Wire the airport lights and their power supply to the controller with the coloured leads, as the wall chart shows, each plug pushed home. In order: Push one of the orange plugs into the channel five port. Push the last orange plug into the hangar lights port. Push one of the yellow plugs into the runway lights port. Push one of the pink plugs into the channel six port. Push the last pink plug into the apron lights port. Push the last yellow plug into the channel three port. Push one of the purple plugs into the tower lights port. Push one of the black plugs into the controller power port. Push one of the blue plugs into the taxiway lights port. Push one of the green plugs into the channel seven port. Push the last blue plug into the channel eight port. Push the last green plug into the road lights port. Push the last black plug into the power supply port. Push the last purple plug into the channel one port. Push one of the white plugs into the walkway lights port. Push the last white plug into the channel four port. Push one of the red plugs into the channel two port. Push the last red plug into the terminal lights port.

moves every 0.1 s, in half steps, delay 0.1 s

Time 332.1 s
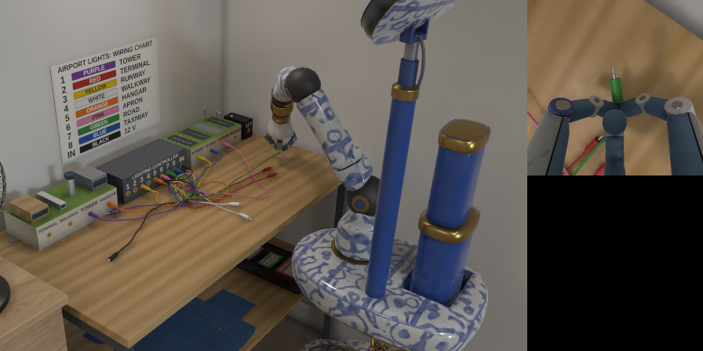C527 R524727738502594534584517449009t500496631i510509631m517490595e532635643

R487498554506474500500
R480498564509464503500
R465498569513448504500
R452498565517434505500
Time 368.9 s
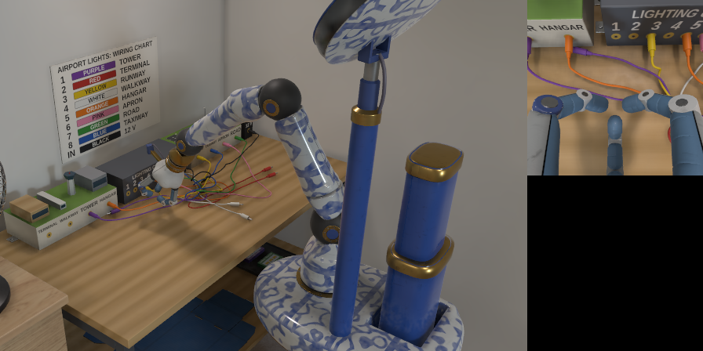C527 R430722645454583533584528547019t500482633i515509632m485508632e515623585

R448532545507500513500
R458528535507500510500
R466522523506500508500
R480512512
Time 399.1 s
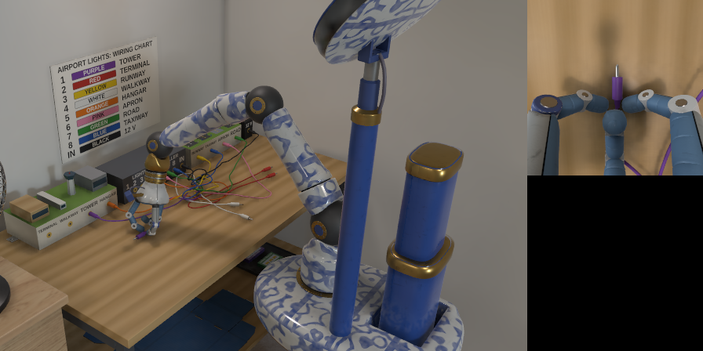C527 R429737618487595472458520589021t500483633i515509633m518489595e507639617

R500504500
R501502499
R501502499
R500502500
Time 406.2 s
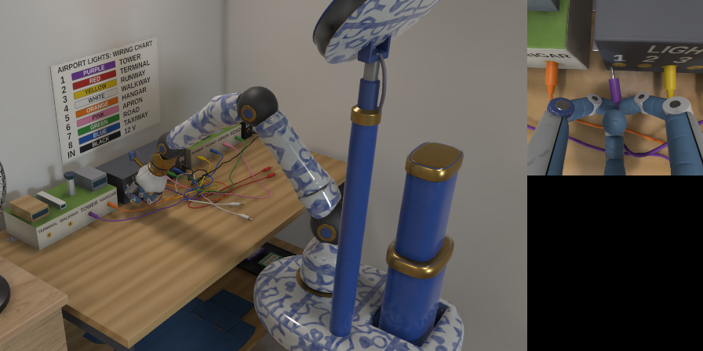C527 R419731652457586527583525550011t500493635i511507633m518489595e503633599

R510498493
R507500496i497497498
Ri497496498
Rt500501500
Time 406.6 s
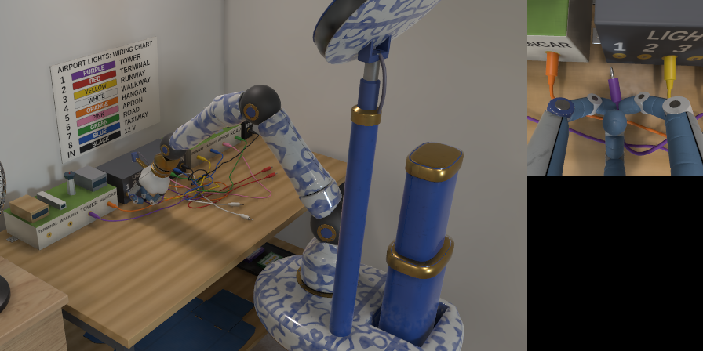C527 R421732651457586527583525550011t500493635i511507634m518489595e504632598

hold
hold
R496500504500502500500
R493502510500508500500
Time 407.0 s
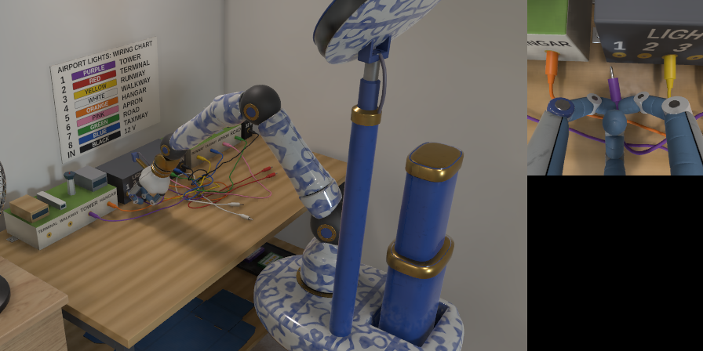C527 R421732651457586527583525550011t500492635i511507634m518489595e504632598

R492504511500510500500
R492502511500510500500
R493500510501508501500
R493502507
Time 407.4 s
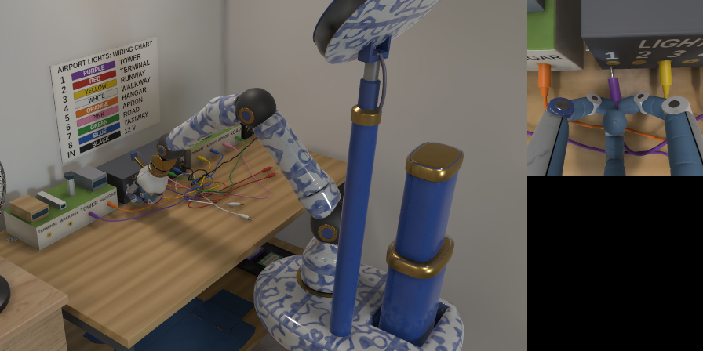C527 R419732653459587529586526544011t500492635i511507634m518489595e502633597

R490498504500498500500
R489496500500492500500
R491494497500490500500
R490494499500488500500
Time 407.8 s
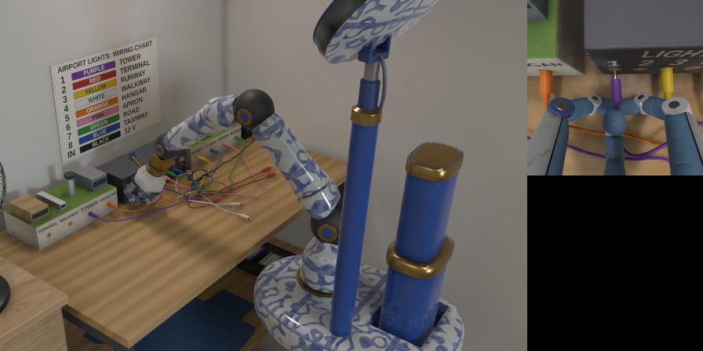C527 R417732654459586529585525546011t500493635i510508634m518489595e501634598

hold
R496498501501496501500
hold
hold
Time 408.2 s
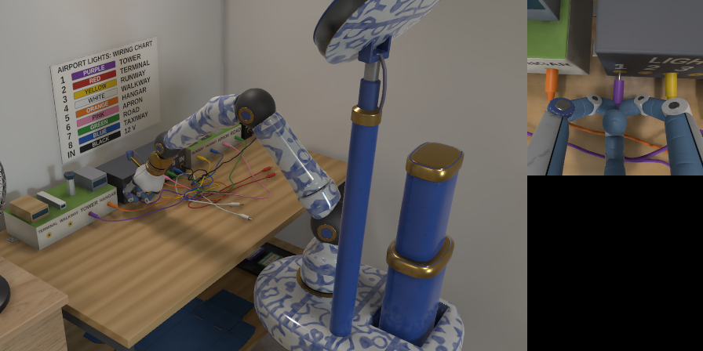C527 R416732653457586527583525550011t500493635i509509633m518489595e501634599

hold
R494498503500492500500
R492498506500482500500
R489500509500478500500
R487500510500480500500i501495499
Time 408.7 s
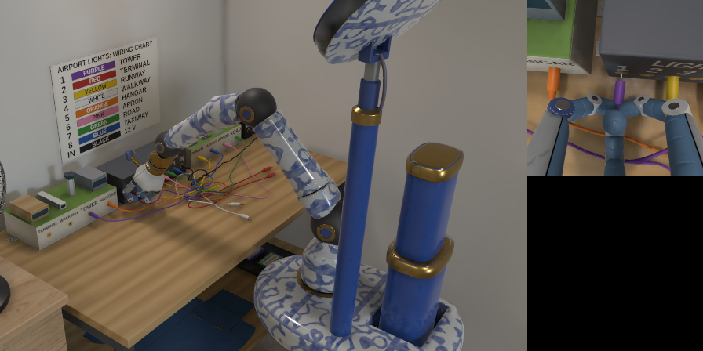C527 R416731653456586524580525555011t500493635i508510633m518489595e502635601

R487502507500486500500i501496500
R485500507
R482500510
R482502510i504495502
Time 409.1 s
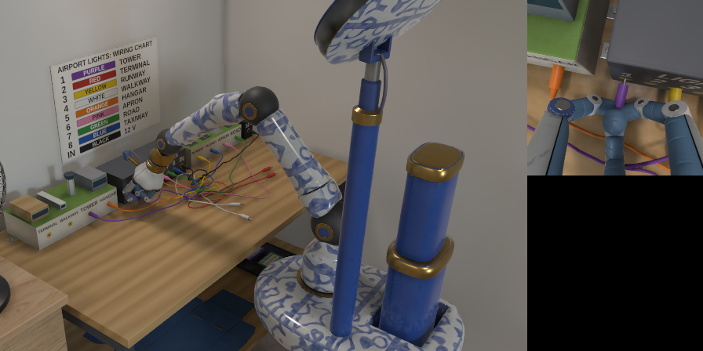C527 R415732654454587520574525562010t500493635i505511631m518489595e503636606

R482502513i503496501
R482502513
R485502510i508496504
Rt500502499i511496507
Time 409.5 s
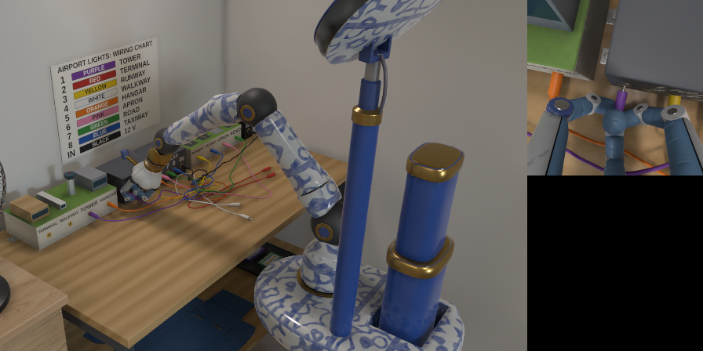C527 R413732655454587520574525562013t500491636i498514627m518489595e502637606

R494502503e503502511
R497502500e507500510
R501502499e504498504
R504502496e504496499
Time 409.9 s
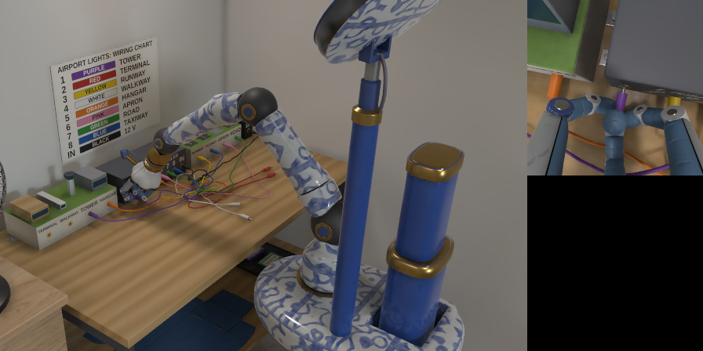C527 R413732655454586520574525562013t500491636i498514627m518489595e503637607

R506500497e506496500
R506500497i507496505e506496500
Ri505496503e503498500
R501502499t500502499i503496501
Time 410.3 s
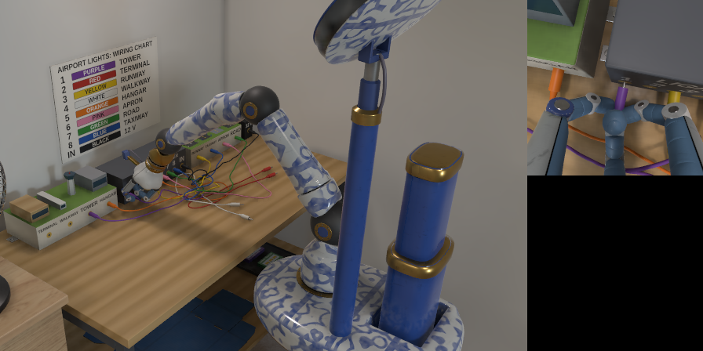C527 R414731654454586520574525562012t500491636i503512630m518489595e504636607

Ri502495500
hold
hold
Rt500501499i501497500
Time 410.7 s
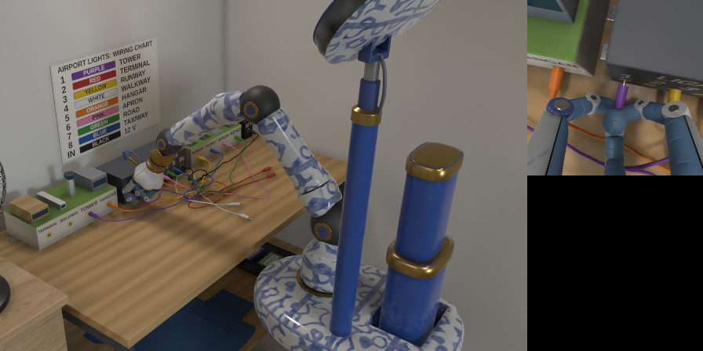C527 R415731654454586520574525562012t500491636i504511631m518489595e504635607

R500498500500498500500t500501500i500499500
R508486494500496500500t500499500i501500500
R515474490500494500500t500498500i502501500m499501501
R514478491i502502500m498501501
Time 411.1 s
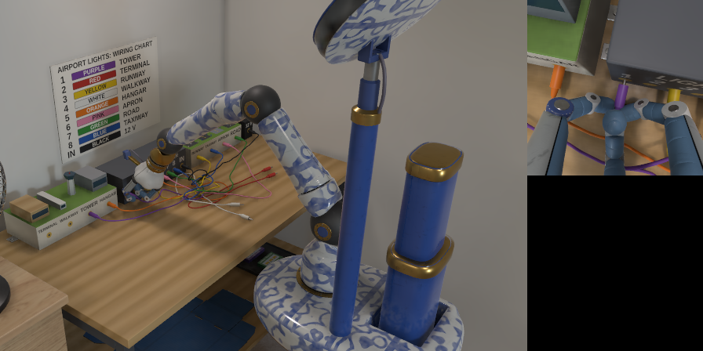C527 R415731654454586520573525563012t500491637i504511631m518489595e505635607

Rt500495499i504501500m493504509
Rt500492497i511501501m483510523
Ri511500502m479513528
Ri508499501m482511520
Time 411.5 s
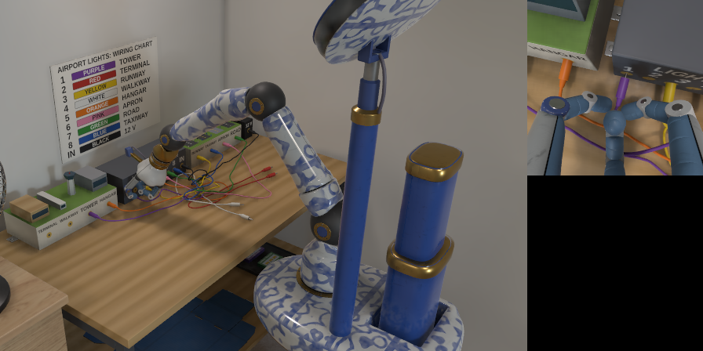C527 R417728653453586519572525565013t500486635i509512631m512493603e508633606

Rt500499499i503498501m482510517
Ri500497500m499500505
Rt500501499m510494489
Rm511494488
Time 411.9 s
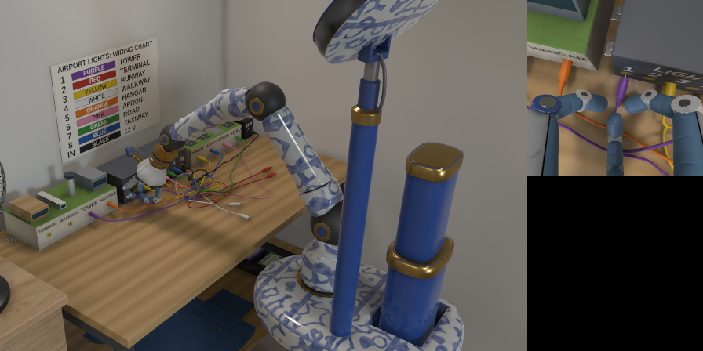C527 R417728653453586519572525565016t500482633i516511632m492505628e508633606

Rm511494488
Rm509495487
Rm508495488
Rm507496488
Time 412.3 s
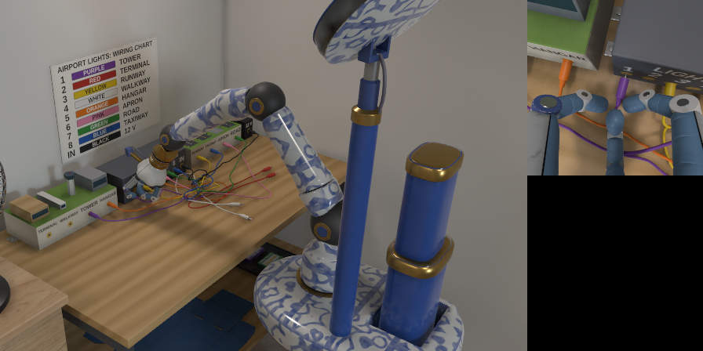C527 R417728653453586519572525565013t500482633i516509632m506497614e508633606

Rm507496490
Rm507496491
Rm506497492
hold
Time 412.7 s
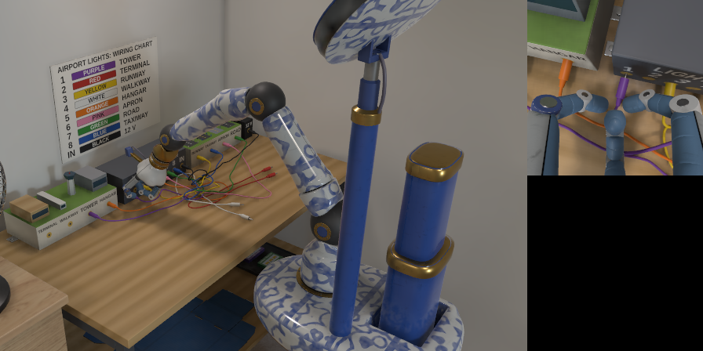C527 R417728653453586519572525565019t500483632i516509632m514492600e508633606

hold
R497504503
R496510504
R493514504
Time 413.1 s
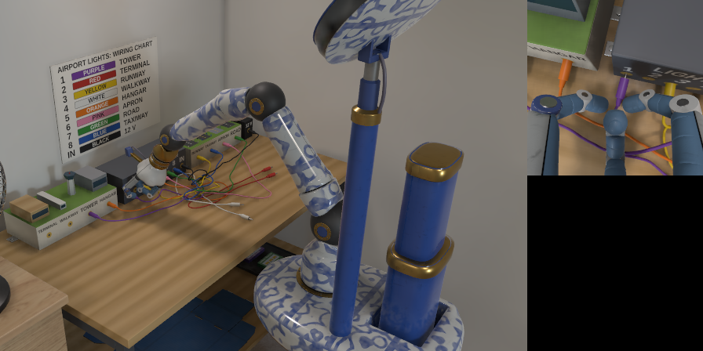C527 R417728653453586519572525565022t500483632i516509632m518490595e507633606

R494516503
R499516501
R500512500
R500508500
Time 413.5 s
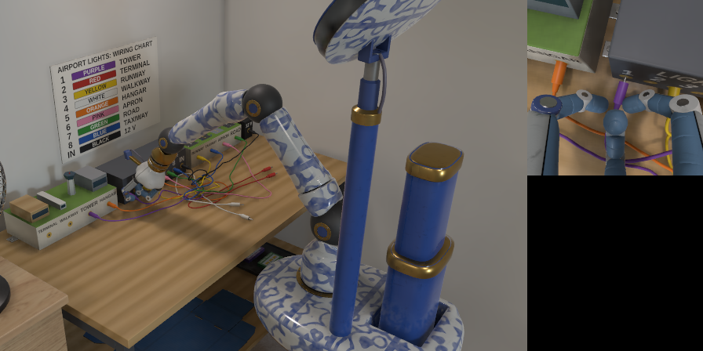C527 R416731654453586519572525565022t500483632i516509632m518490595e506635608

hold
R500500500
hold
Rt500502502i498499501
hold
Rt500504500
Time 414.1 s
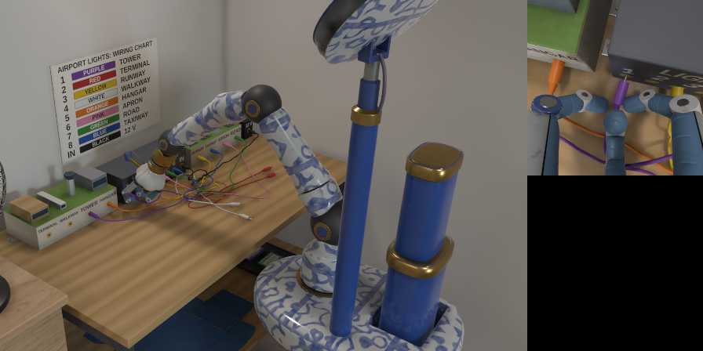C527 R416732654453586519572525565022t500483633i516510632m518490595e505635608

Rt500506498i498498501
Rt500506497i497498498
Rt500506497i497497497
Rt500506497
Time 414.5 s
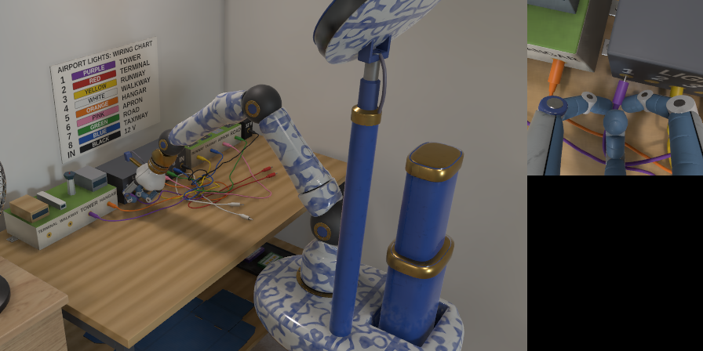C527 R416732654453586519572525565017t500489632i514509634m518490595e505635608

Rt500506497
Rt500506497
Rt500506497
Ri497496498
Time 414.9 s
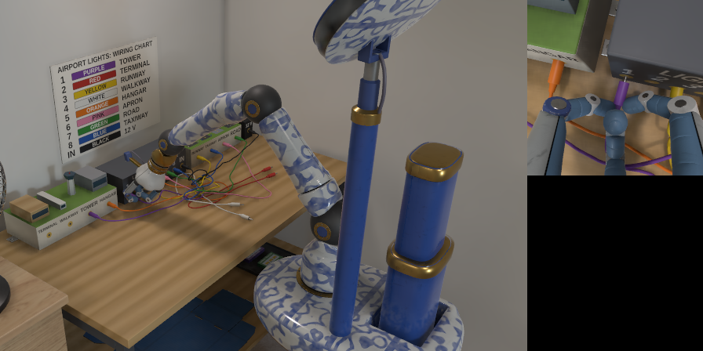C527 R416732654453586519572525565015t500492631i514510633m518490595e505635608

Rt500505497
hold
R500500500
R497500503500496500500
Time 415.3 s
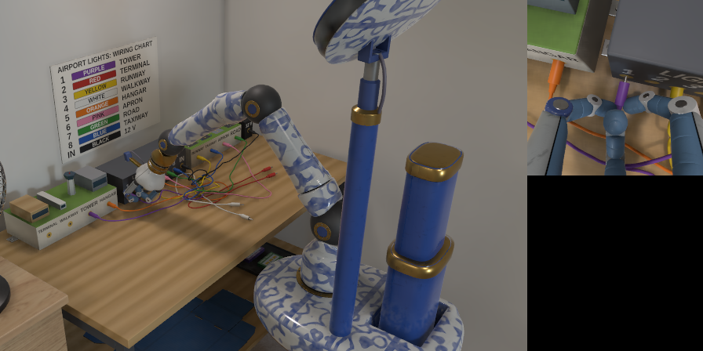C527 R416732654453586519572525564014t500494631i514511633m518490595e505635608

R493500504500494500500
R492498506499494501500
R490498504
R492500506
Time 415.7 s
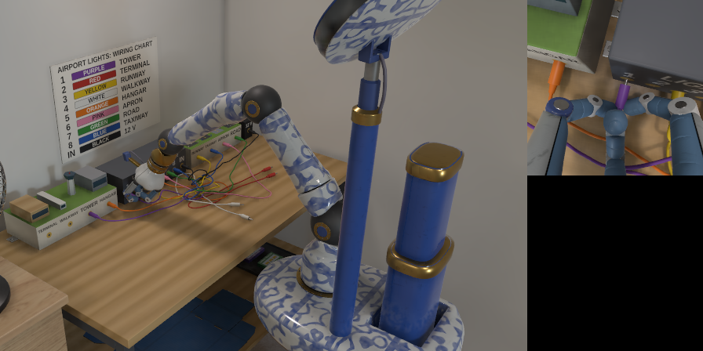C527 R415732654453587517570525567013t500495630i513512632m518490595e505636610

R489500506t500502499i499495499
R487500507
R486500509t500501500
R486498512
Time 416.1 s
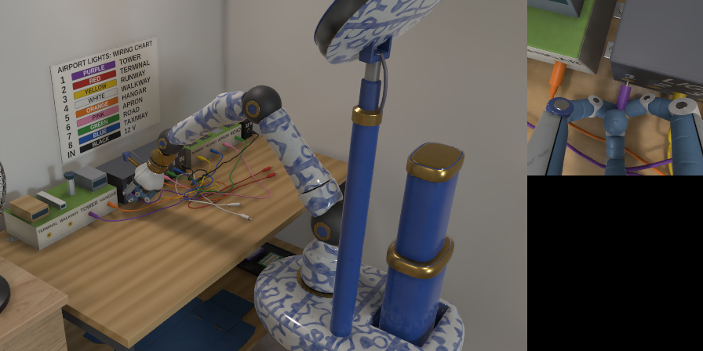C527 R414733654453587516570526567013t500495629i512513632m518490595e505636610

R486496514t500501500
hold
R489498514
R489502512
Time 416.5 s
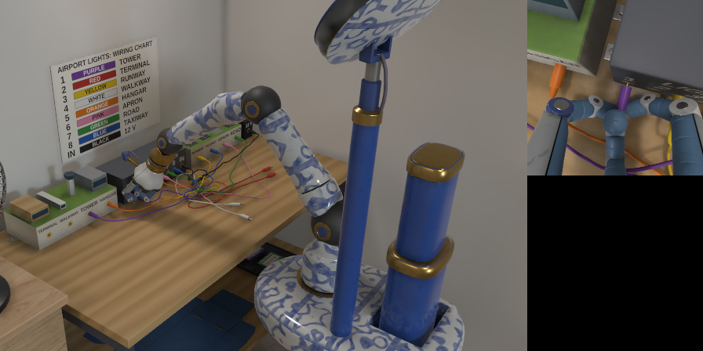C527 R414732654453587516570526567013t500496628i512514632m518490595e505637610

R487502510
R487500507
hold
R490500507
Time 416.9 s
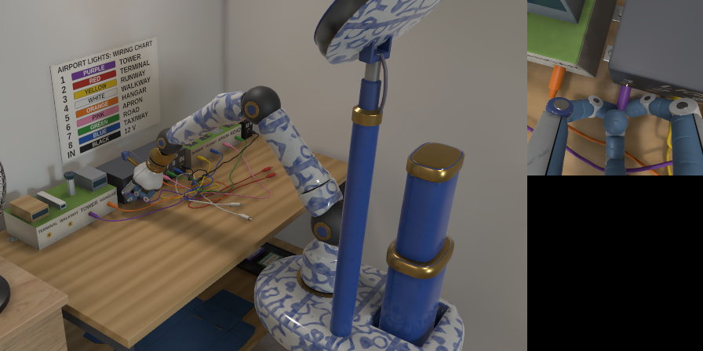C527 R414732654453586517570526567013t500496628i512514632m518490595e504637610

R493500507
R499500504
R501500501
R504500499
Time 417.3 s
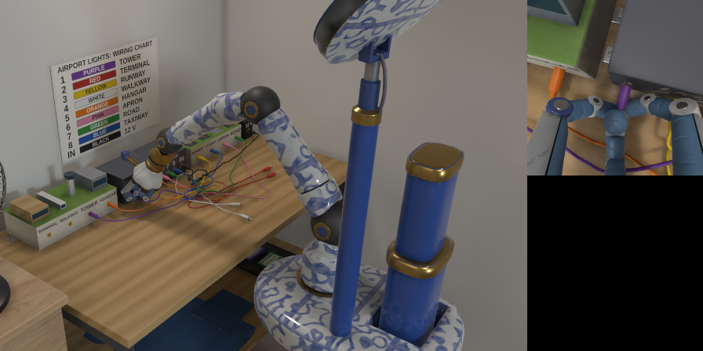C527 R413732655452586517570526567013t500495629i512513632m518490595e505637610

R507500496i499495499
R508502494
hold
R504500496
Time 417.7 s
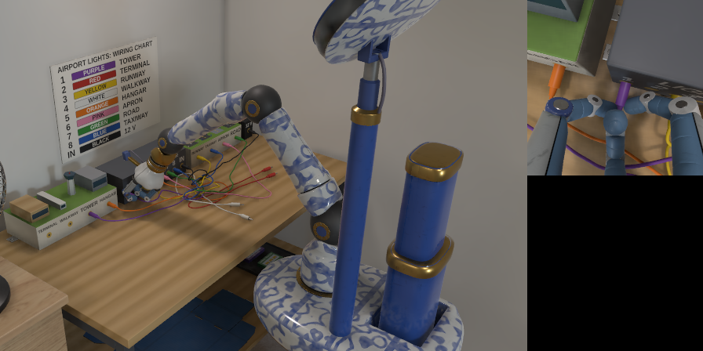C527 R414732654452586517570526567014t500494630i514512633m518490595e505636610

hold
hold
hold
Rt500496502i494493499m497501508
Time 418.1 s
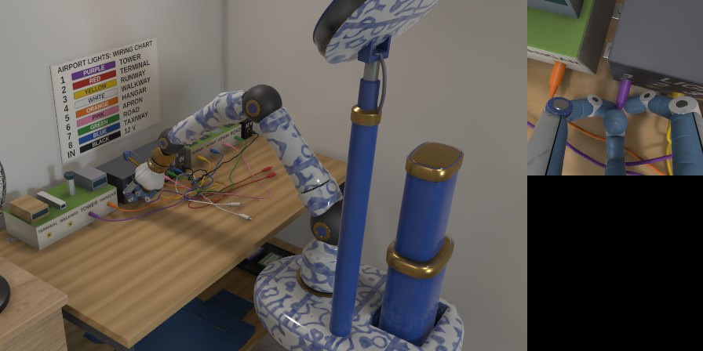C527 R415732654452586517570526567014t500494630i515512633m518490595e506636610

R503498497t500488502i499495499m472516533
R513480490500496497500t500485503i501496499
R527460481500488494500t500489501m476514525
R552446472498468487500t500497500i503498499m479512515
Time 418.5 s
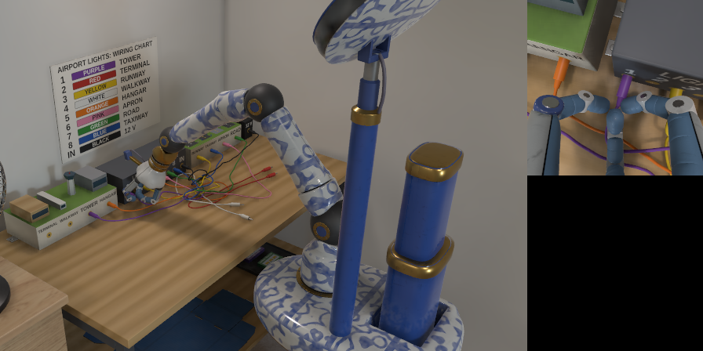C527 R417730653453587516569525568009t500482633i514509633m497502624e507635609

R574446469495446479500t500502499i501500499m489506507
R583454472497428475500i501501500m494503503
R584464476500418475500
R582476484502414477500
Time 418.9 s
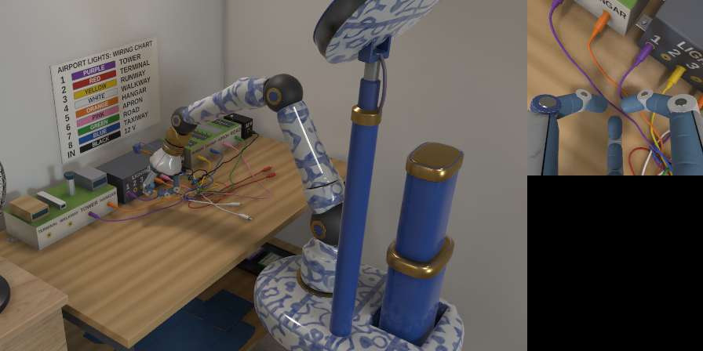C527 R432720646463593499540517590020t500482632i515508632m484509633e518629610

R578484494504412484500
R572494503501410490500i500501500
R571500507500410494500
R568502510500410497500
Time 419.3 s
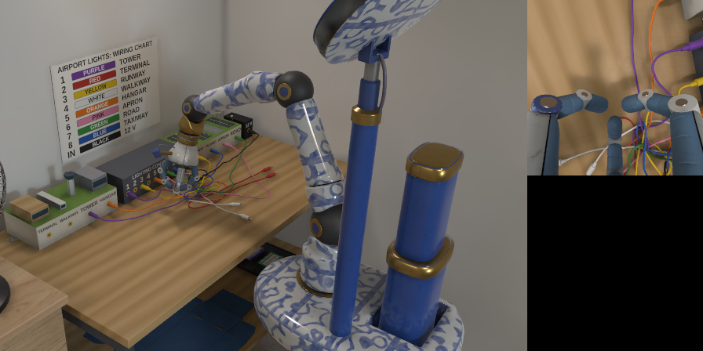C527 R448717645479596484480512597020t500482632i515509632m484509632e525627613

R568502510501410499500
R567502509501410499500
R568504507500410497500
R569510509500410497500
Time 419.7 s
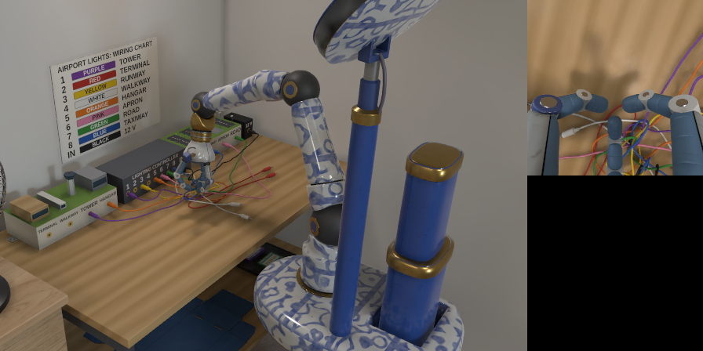C527 R462718646493597476426511566020t500482632i515509632m484509632e529628618

R569516509500410497500e517506520
R569526506499412496500
R569532506497416492500
R562536505498424490500
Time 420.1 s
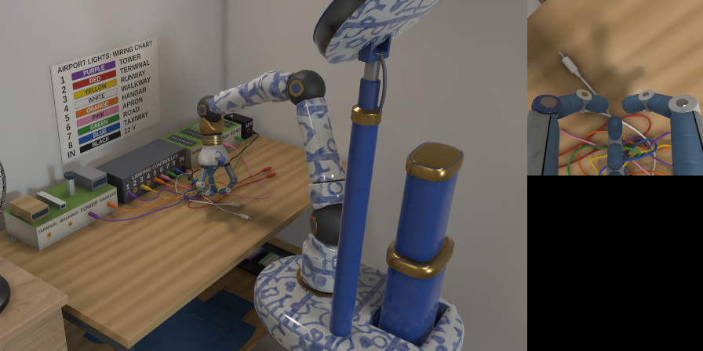C527 R477722647511597477401513510020t500482632i515509632m484509632e533629621

R555536506498436490500
R544530503498448493500
R534522502500460494500
R521512501501478496500
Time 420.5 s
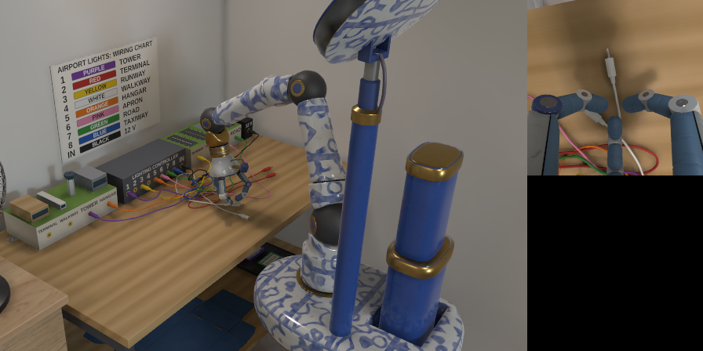C527 R488729649525595483407518467020t500482632i515509632m484509632e534630623

hold
hold
hold
Rm508496501
Rm512493491
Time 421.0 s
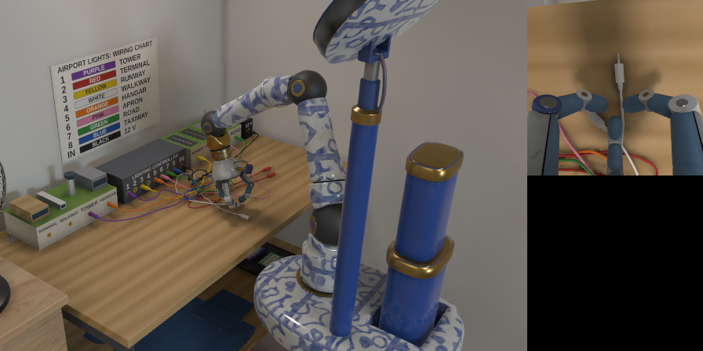C527 R490730649527595485410520462020t500482632i515509632m484509632e534630622

Rm513493490
Rm512493489
Rm511494488
Rm510494487
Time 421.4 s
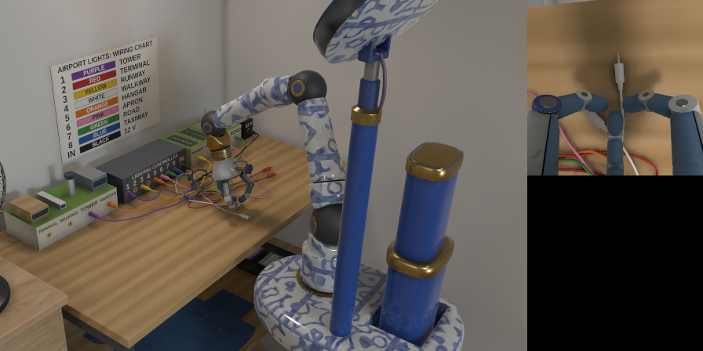C527 R490730649527595485410520462009t500482632i515509632m499501623e534630622

Rm509495487
Rm508495486
Rm507496488
Rm507496489
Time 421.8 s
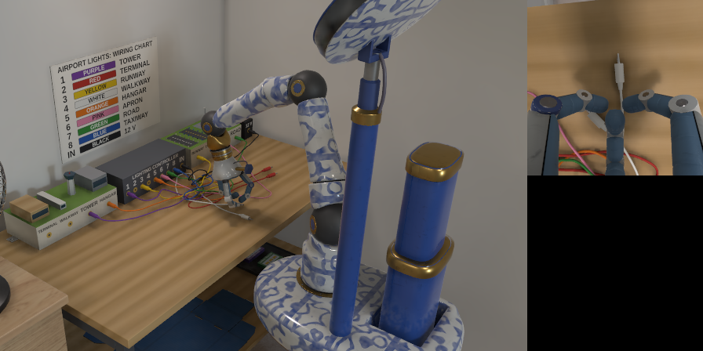C527 R490730649527595485410520462015t500482632i515509632m510494607e534630622

Rm506496491
Rm505497493
R499500501500496500500
R492500509500482500500
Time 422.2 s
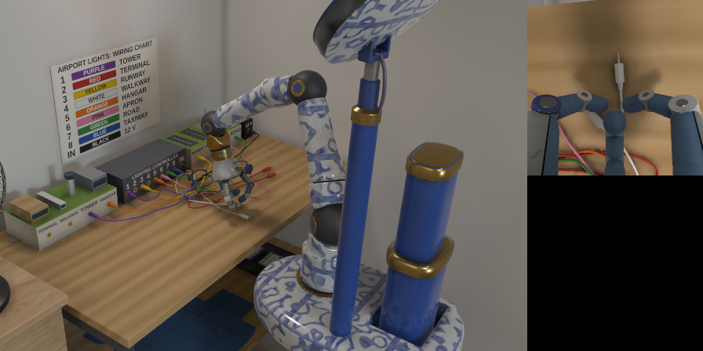C527 R490730649527595486410520462020t500482632i515509632m516490597e534630622

R485502516500464500500
R479504524500448500500
R474504530500438500500
R474502530501438501500e490516516
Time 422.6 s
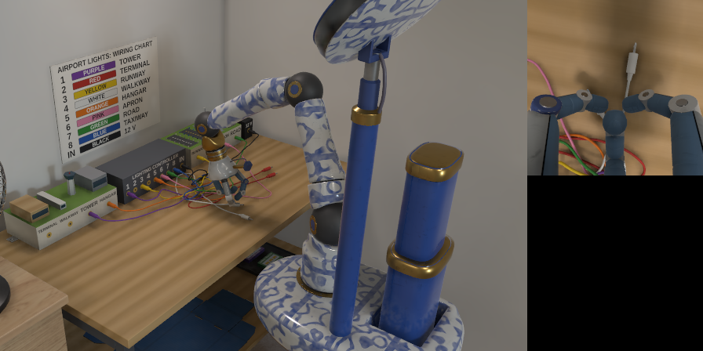C527 R487730653530595493424520438021t500482632i515509632m517490595e532632624

R476502527501442501500
R482502522501452501500
R485502516500462500500
R492500509500480500500
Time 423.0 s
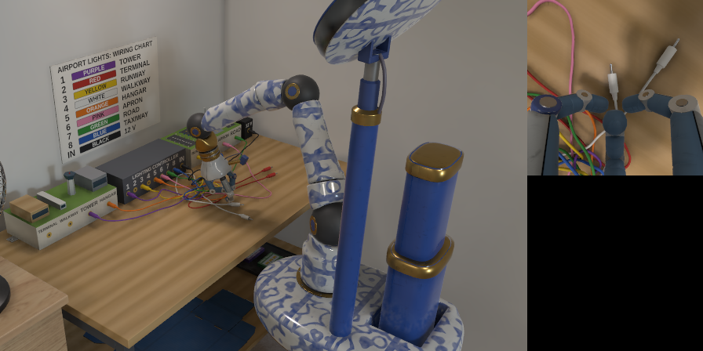C527 R482731659530595505454520414021t500482632i515509632m517490595e530634627

R497498503501494501500
hold
hold
R508514500501496499500
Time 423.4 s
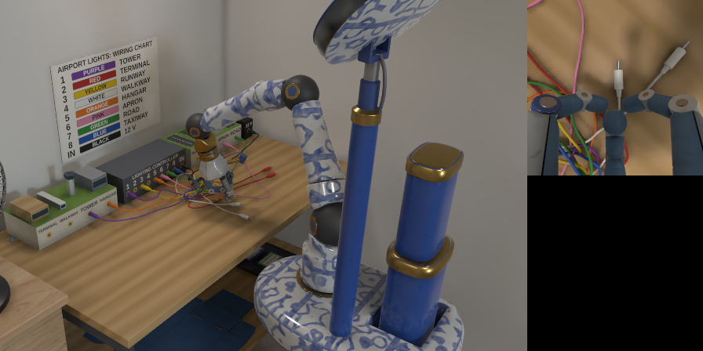C527 R481731659530595508459520411021t500482632i515509632m517490595e530635627

R514526500500494500500
R511530500500496500500
R506524500
R501514499
